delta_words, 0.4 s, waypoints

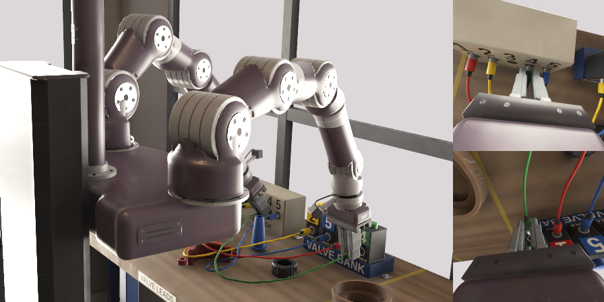R 310 564 1420, 15 98 11, -58 -1 81, 14. L 118 560 1706, 50 78 37, 60 0 -80, 14. Base. Camera 631, 1 23 97, 100 -3 0

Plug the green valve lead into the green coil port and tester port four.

R right 1 away 1 tipaway 0 close 14 L right 9 up 2 away 8 tipaway 1 tipright 1 close 13 B500500500
